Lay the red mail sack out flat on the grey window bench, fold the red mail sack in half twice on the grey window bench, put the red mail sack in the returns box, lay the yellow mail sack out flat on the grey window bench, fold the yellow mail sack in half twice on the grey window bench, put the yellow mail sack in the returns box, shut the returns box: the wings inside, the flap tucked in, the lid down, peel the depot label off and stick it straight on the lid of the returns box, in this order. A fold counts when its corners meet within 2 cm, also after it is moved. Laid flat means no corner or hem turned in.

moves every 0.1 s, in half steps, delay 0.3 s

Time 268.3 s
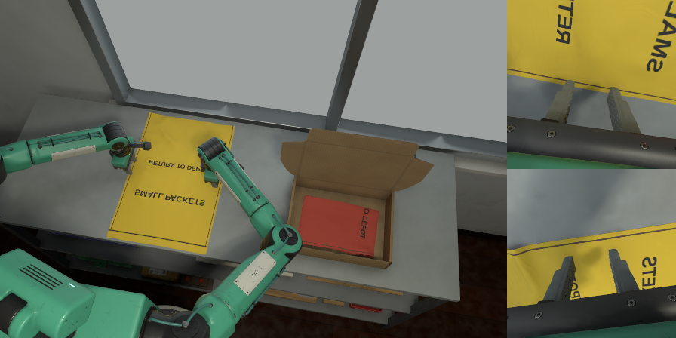C563 R470857418500600500484500401043e523802341 L391857432500600500484500401043e315770387

L500500498
hold
R500498498
hold
R500502498 L500502498
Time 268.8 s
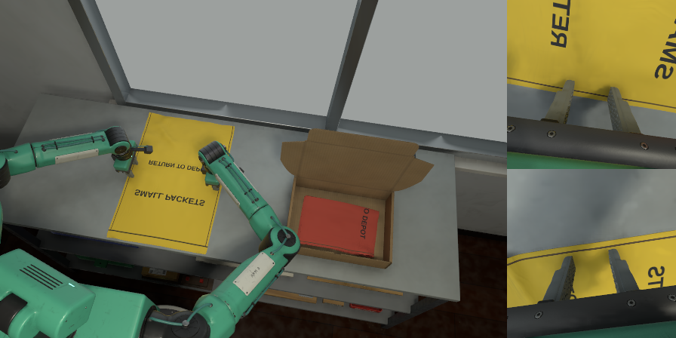C563 R470861418500600500483500401043e522803341 L391860432500600500484500401043e316772387

R500506498 L500506498
R500508498 L499508496
R500508498 L500508498
R500508498 L500508498
R498506498 L500508498
R498506496
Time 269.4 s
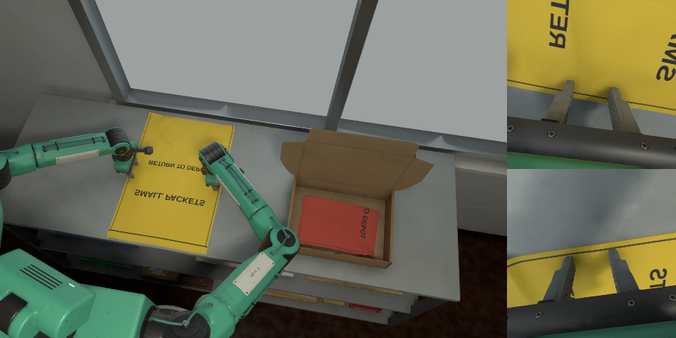C563 R470863418500600500483500401043e522804341 L391862432500600500484500401043e316773387

hold
R500506498
hold
hold
R500506498498500500500 L500506498498500500500
R500508498498500500492 L498508498498500500492
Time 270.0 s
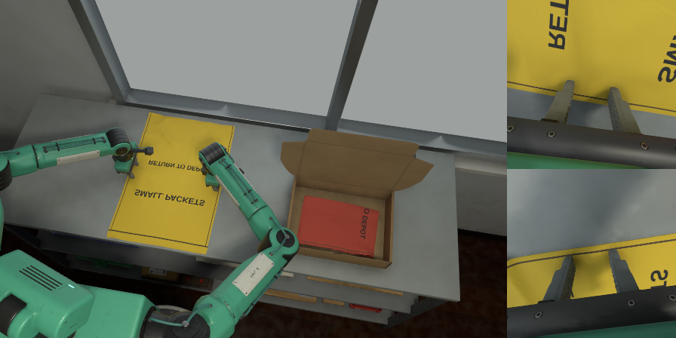C563 R470863418500600500483500401043e521804341 L391862432500600500484500401043e317773387

hold
R502508498500500500490 L496508497500500500490
R502508498500500500490
R504508498500500500490 L496508499500500500492
R503508496500500500492 L494508499
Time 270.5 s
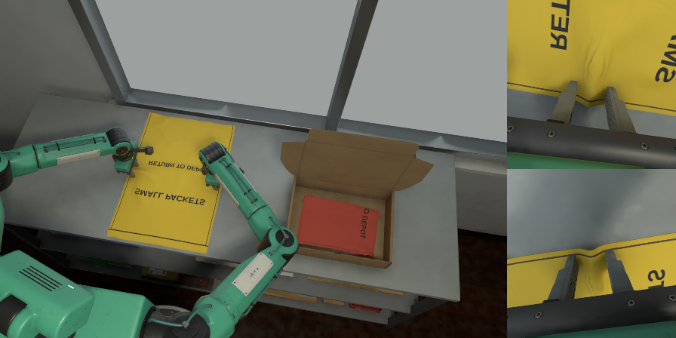C563 R470863418500600499483499401032e521804341 L391863432500600500484500401025e317773387

R505508495500500500490 L494508499498500500491
R506508497500500500491 L494510497
R504508498500500500494 L494508497500500500495
R504508498
R504508498500500498495 L494510499
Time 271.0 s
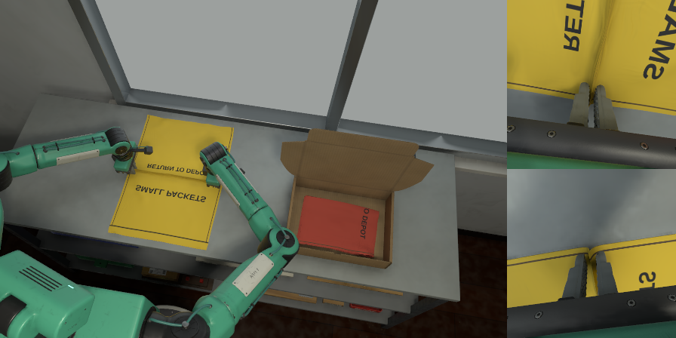C563 R470863418500600499483499401008e522804341 L390863432500600499484499401008e317774386

hold
R504508498
hold
L494508497
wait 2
R504492498 L496492499
